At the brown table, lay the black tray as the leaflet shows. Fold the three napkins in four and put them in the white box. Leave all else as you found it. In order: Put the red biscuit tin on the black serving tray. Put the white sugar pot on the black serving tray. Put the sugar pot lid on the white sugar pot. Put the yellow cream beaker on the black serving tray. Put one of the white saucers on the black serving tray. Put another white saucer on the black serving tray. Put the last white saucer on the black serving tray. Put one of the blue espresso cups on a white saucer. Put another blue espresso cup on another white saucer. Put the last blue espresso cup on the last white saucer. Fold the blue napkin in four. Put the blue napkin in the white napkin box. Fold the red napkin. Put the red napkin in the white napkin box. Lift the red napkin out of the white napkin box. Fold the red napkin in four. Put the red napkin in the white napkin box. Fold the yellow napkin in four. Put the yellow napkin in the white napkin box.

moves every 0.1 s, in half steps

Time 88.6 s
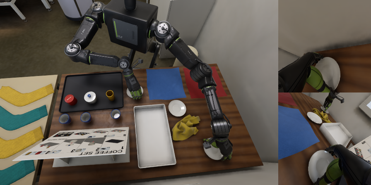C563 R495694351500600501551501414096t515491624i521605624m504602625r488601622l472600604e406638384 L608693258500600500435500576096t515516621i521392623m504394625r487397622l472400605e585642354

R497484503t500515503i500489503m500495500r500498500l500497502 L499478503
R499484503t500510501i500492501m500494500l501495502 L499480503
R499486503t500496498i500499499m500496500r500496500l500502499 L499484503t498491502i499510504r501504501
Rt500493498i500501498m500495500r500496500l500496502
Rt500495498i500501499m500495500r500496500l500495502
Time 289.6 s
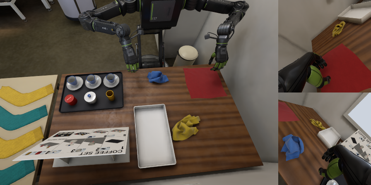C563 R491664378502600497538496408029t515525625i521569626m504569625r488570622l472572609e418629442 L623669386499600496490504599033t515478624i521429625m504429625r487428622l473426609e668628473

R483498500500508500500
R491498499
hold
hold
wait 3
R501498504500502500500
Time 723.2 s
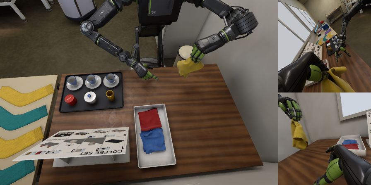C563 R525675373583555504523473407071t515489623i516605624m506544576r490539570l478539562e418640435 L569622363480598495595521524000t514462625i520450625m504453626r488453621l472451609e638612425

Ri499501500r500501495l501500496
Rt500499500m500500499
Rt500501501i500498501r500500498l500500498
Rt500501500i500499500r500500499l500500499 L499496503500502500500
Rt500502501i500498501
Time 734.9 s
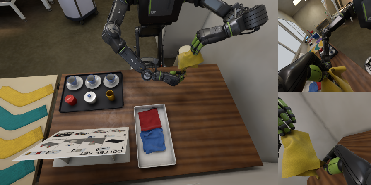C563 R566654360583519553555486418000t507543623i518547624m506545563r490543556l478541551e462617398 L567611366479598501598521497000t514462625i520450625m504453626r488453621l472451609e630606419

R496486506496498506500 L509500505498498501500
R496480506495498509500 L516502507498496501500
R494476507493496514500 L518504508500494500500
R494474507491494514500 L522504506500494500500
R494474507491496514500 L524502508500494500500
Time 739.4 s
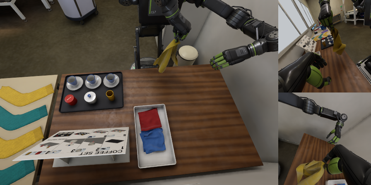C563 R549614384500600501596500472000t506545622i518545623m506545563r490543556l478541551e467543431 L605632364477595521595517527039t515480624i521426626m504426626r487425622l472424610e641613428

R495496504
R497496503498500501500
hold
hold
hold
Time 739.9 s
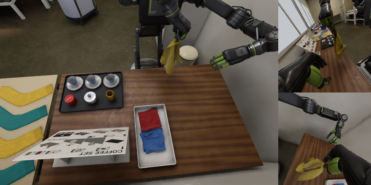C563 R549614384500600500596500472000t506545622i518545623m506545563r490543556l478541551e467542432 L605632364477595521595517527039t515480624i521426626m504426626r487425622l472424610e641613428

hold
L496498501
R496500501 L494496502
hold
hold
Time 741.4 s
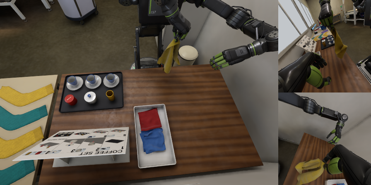C563 R548614384500600500596500472000t506545622i518545623m506545563r490543556l478541551e467542432 L605632364477595521595517527039t515480624i521426626m504426626r487425622l472424610e641613427

hold
hold
hold
hold
hold
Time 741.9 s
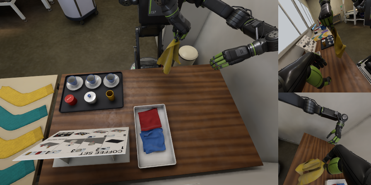C563 R548614384500600500596500472000t506545622i518545623m506545563r490543556l478541551e467542432 L605632364477595521595517527039t515480624i521426626m504426626r487425622l472424610e641613427

hold
hold
hold
hold
hold
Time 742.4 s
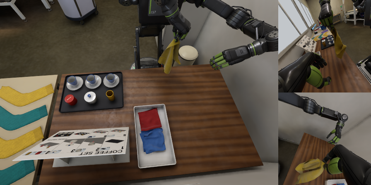C563 R548614384500600500596500472000t506545622i518545623m506545563r490543556l478541551e467542432 L605632364477595521595517527039t515480624i521426626m504426626r487425622l472424610e641613427

hold
hold
hold
hold
hold
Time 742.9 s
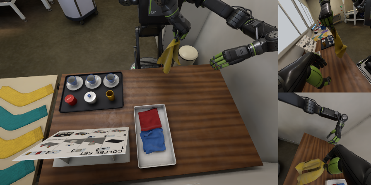C563 R548614384500600500596500472000t506545622i518545623m506545563r490543556l478541551e467542432 L605632364477595521595517527039t515480624i521426626m504426626r487425622l472424610e641613427

hold
hold
hold
hold
hold
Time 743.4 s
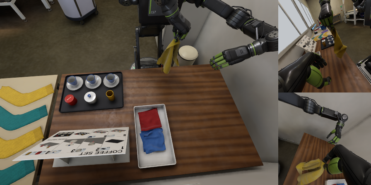C563 R548614384500600500596500472000t506545622i518545623m506545563r490543556l478541551e467542432 L605632364477595521595517527039t515480624i521426626m504426626r487425622l472424610e641613427

hold
hold
hold
hold
hold
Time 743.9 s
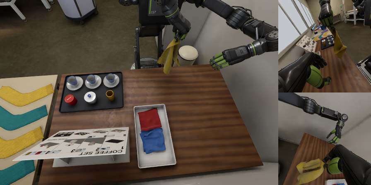C563 R548614384500600500596500472000t506545622i518545623m506545563r490543556l478541551e467542432 L605632364477595521595517527039t515480624i521426626m504426626r487425622l472424610e641613427

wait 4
Lt500501500i500499500
Lt500505501i499493501m500506497r500503499
Lt499516501i497482501m501519484r501517491l502508499
Lt500525500i495475499m502528466r502530474l506529486
Lt500525498i495477497m502523460r502528456l507536468
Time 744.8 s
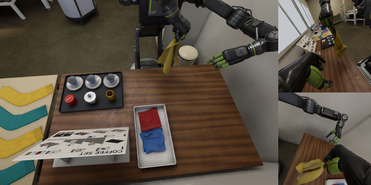C563 R548614384500600500596500472000t506545622i518545623m506545563r490543556l478541551e467542432 L605632364477595521595517527053t515496626i518408627m505447607r487445610l475437606e641613427

Lt501517497m501510468r503516457l503524457
Lm501502487r501504474l502507467
Lm500500495l500501486
Lt500501500m500500497r500500497l501500495
hold
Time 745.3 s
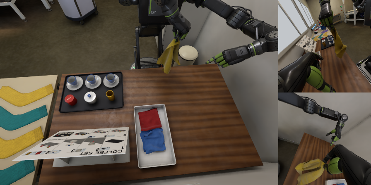C563 R548614384500600500596500472000t506545622i518545623m506545563r490543556l478541551e467542432 L605632364477595521595517527072t516512623i515394624m506457577r490460567l479462562e641613427

Lt500498500i500501500
L496498501t500499500l500500499
L494500502502500499500t500497501i500501501
L490504502504498500500t500498501
L486506501506498500500t500497501i500504501
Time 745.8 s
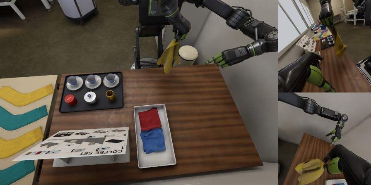C563 R548614384500600500596500472000t506545622i518545623m506545563r490543556l478541551e467542432 L604632364477595522595517527069t515510624i515396624m506457574r490460566l479461560e641614427

L481508501506498500500t500498501
L477510501508498499500t500498500
L472514500513498499500t500497501i500499500
L470518499514496499500t500490502i500505501m500500498r500499498l500499498
L469518497514496499500t500496500i500500499m500499500r499500500l500500499
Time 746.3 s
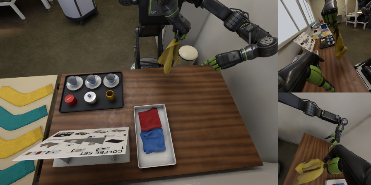C563 R548614384500600500596500472000t506545622i518545623m506545563r490543556l478541551e467542432 L598636363477592531594513531059t516504625i515404627m506457574r490460566l479461560e637615424

L469516497513496501500t500499499i500500499e481502486
L470516499513496501500t500501499i500499499m500500501r500500501l500500501
L470516499513496499500t500497499i500504499
L470518499513496499500i500504500
L470518499513496501500t499495500i499504500
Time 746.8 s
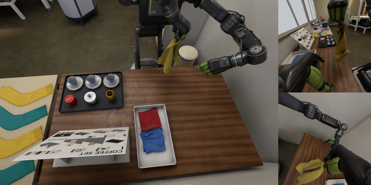C563 R548614384500600500596500472000t506545622i518545623m506545563r490543556l478541551e467542432 L590642363475587542593509536052t516499624i515408625m506456574r490460566l478461560e632617421

L470518499513496501500t499494500i499505500
L470518499515496500500t500493500i500505500
L470518499515494500500t500498500i501500500
L470516499513494501500t501493500i501506500m500500499r500500499l501500499
L471516498513494501500t500495500i500505500m501500500r499500500l501500500
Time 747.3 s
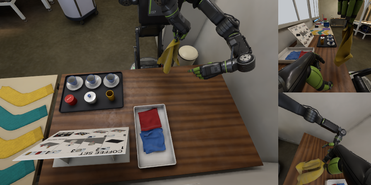C563 R548614384500600500596500472000t506545622i518545623m506545563r490543556l478541551e467542432 L582647362472580553591505541042t515492624i515413626m506456574r490460566l479461560e626620418

L470518499513496501500t500495500i500511500m500500501r499500500
L472518500513496501500t500499500i500501500m500500501r500500501
L474514500511496500500t500493500i500506500m500500499r500500499l500500499
L477512501509496501500t500496500i500505500m500500499r501500500l500500499
L481510501507496502500t500496500l500501500
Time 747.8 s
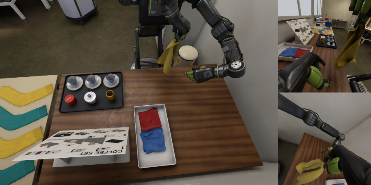C563 R548614384500600500596500472000t506545622i518545623m506545563r490543556l478541551e467542432 L575651361469573560589501545031t515485624i515422626m506456574r490460566l479461559e620623415

L487506501504498500500t500496500i500504500l500500501
L492502501504498500500
L495500504t500496500
Lt500496500i500506499r499500499l500500499
L499498503t499500500i500501500r499500500l501500500
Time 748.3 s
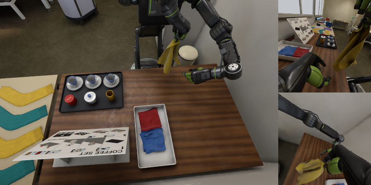C563 R548614384500600500596500472000t506545622i518545623m506545563r490543556l478541551e467542432 L572653361467570563588500547021t515479624i515429626m506457574r490460566l479461560e619624414

Lt499500500m500500501
hold
Lt500499500
hold
L497496503503498497500
L496494506506496493500
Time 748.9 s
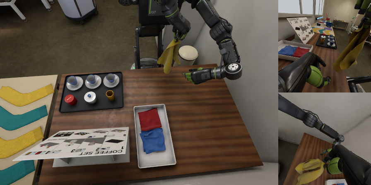C563 R548614384500600500596500472000t506545622i518545623m506545563r490543556l478541551e467542432 L572653361467570563588499547021t515479624i516428626m506457575r490460566l479461560e618623414

L496494506510496492500
L496492506515494488500
L494492507519490484500
L492490507521488483500
L493490509521488483500
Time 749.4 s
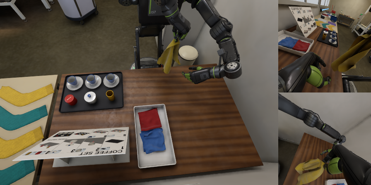C563 R548614384500600500596500472000t506545622i518545623m506545563r490543556l478541551e467542432 L571651363470564571583481552021t515478624i516428626m506457575r490460566l479461560e617621413

L493492509521488483500
L493492509522488485500e491484493
L493490509524486484500
L495490509524486484500
L495492509522486485500
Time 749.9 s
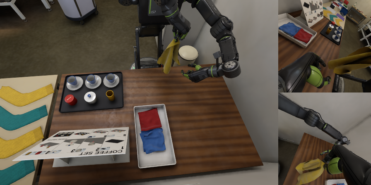C563 R548614384500600500596500472000t506545622i518545623m506545563r490543556l478541551e467542432 L570649365469551580571457555021t515478624i516428626m506457575r490460566l479461560e616618412

L495492509522486485500
L495492510523486487500
L494492511521486487500
L494494513519488488500
L495496515513490490500
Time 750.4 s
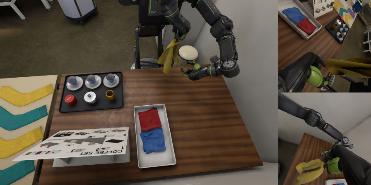C563 R548614384500600500596500472000t506545622i518545623m506545563r490543556l478541551e467542432 L568647367464538585558437552021t515478624i516428626m506457575r490460566l479461560e616617412

L493500516509492494500
L492504518506496498500
L491504521504498499500
L491504521
L491504521
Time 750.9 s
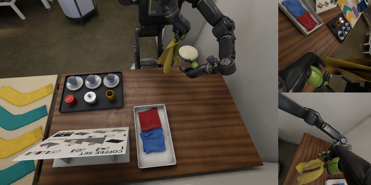C563 R548614384500600500596500472000t506545622i518545623m506545563r490543556l478541551e467542432 L567648371461535586554433551021t515478624i516428626m506457575r490460566l479461560e621620415

L491504521
L491504516
L493502514
L494502511
L497500508
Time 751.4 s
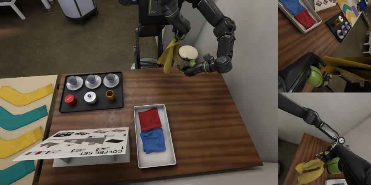C563 R548614384500600500596500472000t506545622i518545623m506545563r490543556l478541551e467542431 L565650375462535586554433551021t515478624i516428626m506457575r490460566l479461560e624622417

hold
L499498503
hold
hold
hold
hold
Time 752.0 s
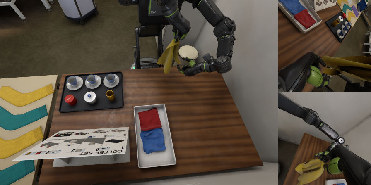C563 R548614384500600500596500472000t506545622i518545623m506545563r490543556l478541551e467542431 L565650376461534586554433551021t515478624i516428626m506457575r490460566l479461560e625622417

hold
hold
hold
hold
hold
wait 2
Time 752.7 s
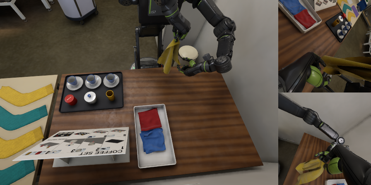C563 R548614384500600500596500472000t506545622i518545623m506545563r490543556l478541551e467542431 L565650376461534586554433551021t515478624i516428626m506457575r490460566l479461560e625622417

L495498504
L494496507t500495500i499506500
hold
Lt500495500i500507500
Lt500495500i501507500
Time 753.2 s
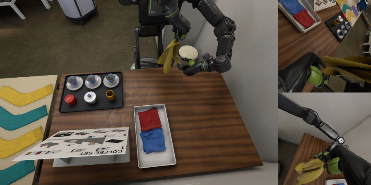C563 R548614384500600500596500472000t506545622i518545623m506545563r490543556l478541551e467542431 L564649376461535586554433551013t515474624i515434626m506457575r490460566l479461560e625622417

Lt500496500i501507500
Lt500495500i501507500
Lt500496500i500507500
Lt500495500i501507500
Lt500495500i501507499
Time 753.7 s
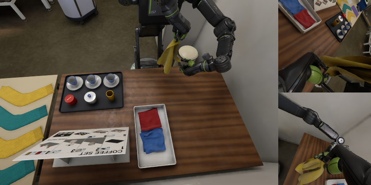C563 R548614384500600500596500472000t506545622i518545623m506545563r490543556l478541551e467542431 L564650376461534586554433551001t515467625i516445626m506457575r490460566l479461560e625623417

Lt500495500i501508498
Lt500495500
Lt500495500
Lt500493499
Lt500492499
Lt500491499
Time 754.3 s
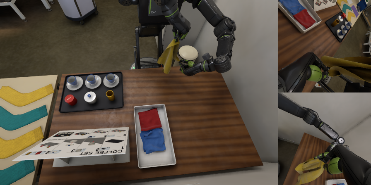C563 R548614384500600500596500472000t506545622i518545623m506545563r490543556l478541551e467542431 L564650376461534586554433551000t515462625i517449625m506457575r490460566l479461560e625622417

Lt501491497i501507498m500500499r500500499l500500499
Lt502485494i503514495m500500497r500500497l500500497
Lt503480491i504520491
Li502518492m500500497r500500497l501500497
Lt503482493m500500497r500500497l501499497
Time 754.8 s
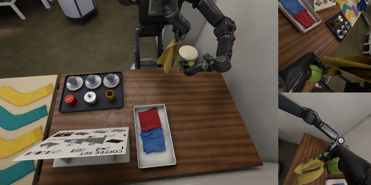C563 R548614384500600500596500472000t506545622i518545623m506545563r490543556l478541551e467542431 L564649376461534586554433551000t513458624i518451625m506457572r490460563l479461557e625622417

Lm500500497r500500497
Lm500500497r500500497l500500498
Lm500500497r500499497l500500498
Lm500500497l500500498
Lm500500497r500499498l500499498
Lm500500497r500499498
Lm500499498l500499499
Lt503494499i500503499r500498499l500499499
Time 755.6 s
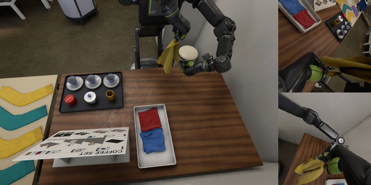C563 R548614384500600500596500472000t506545622i518545623m506545563r490543556l478541551e467542431 L564649376461534586554433551000t513459624i518451625m506456564r490459557l478459552e625622417

Lt502498499i499499500m500500502r500499502l501500502
Lt503492497i501507497m500501505r500501504l501501504
Lt503485494i502514494m500500503r500501503l501501503
Lt504479493i503518492m500499500r500500499l500500499
Lm500500497
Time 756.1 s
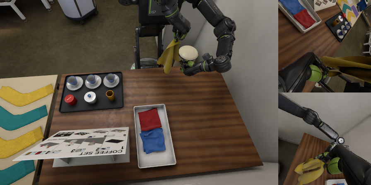C563 R548614384500600500596500472000t506545622i518545623m506545563r490543556l478541551e467542431 L564649376461534586554433551000t512460625i518454624m506456567r490459560l479460554e625622417

Lm500500497r500499497
Lt506479492l500499498
Li503517492m500499498r499499498
hold
Lt506480493
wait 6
Lt505499500i499497501
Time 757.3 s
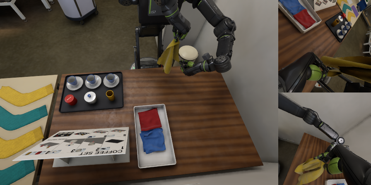C563 R548614384500600500596500472000t506545622i518545623m506545563r490543556l478541551e467542431 L564649376461534586554433551000t510458625i518452625m506455563r490457556l478458551e625622417

Lt504500500i499496501m500501504r500501504l501501503
Lt505488496i502511495m500501505
Lt504480492i503519491m500500502r500500502l501501502
Lt505479492i502519491m500500499r500499498l500499499
Lm500500497l500499498
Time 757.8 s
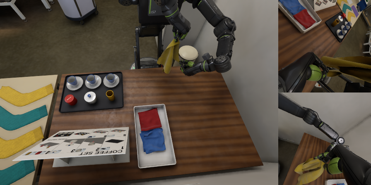C563 R548614384500600500596500472000t506545622i518545623m506545563r490543556l478541551e467542431 L564649376461534586554433551000t510457624i518453624m506456566r490458558l478459553e625622417

Lt507481493i502516492m500500497r500499498
Lm500499498r500499498l500500499
Ll500500499
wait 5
Lt506490497i500506498m500499498r500499498l500499499
Lt505496499i500499500m500500499r500500499
Lt505499500i500498501m500501503r500501502l501501502
Lt505490497i502509496m500502505r500502504l501502503
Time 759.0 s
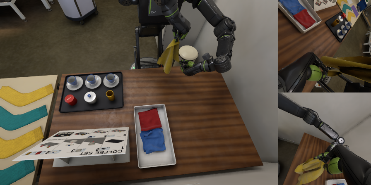C563 R548614384500600500596500472000t506545622i518545623m506545563r490543556l478541551e467542431 L564649376461534586554433551000t511459624i518451625m506455564r490457557l478459552e625622417

Lt506483494i503516493m500501503
Lt506480493i503518492m500500499r499500500l501500500
Lt507480493i503517492m500499498r500499498l500499499
Lm500499498
Lt506501500i500495501m500499500r500500499
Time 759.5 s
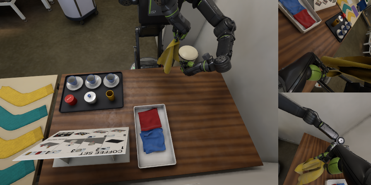C563 R548614384500600500596500472000t506545622i518545623m506545563r490543556l478541551e467542431 L564649376461534586554433551000t508457624i518454624m506455564r490457557l478459552e625622417

Lt508483494i503515493m500500501r500500501
Lt508481493i503517492m500501500r499500500
Lm500500499r500499499l501500499
Lt508482494
hold
Lt507502501i500495502m500501503r500501503l500501503
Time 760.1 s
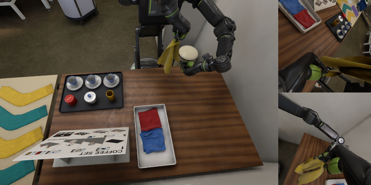C563 R548614384500600500596500472000t506545622i518545623m506545563r490543556l478541551e467542431 L564649376461534586554433551000t508454623i518455623m506455564r490457556l478459551e625622417

Lt507503501i500493502m500501506r500502506l500502505
Lt507496499i501503499m500501506l501501505
Lt507488496i502511495m500500502r500501502l501500502
Lt508482494i502517492m500500498r500500498l500499498
Lm500500497l500500498
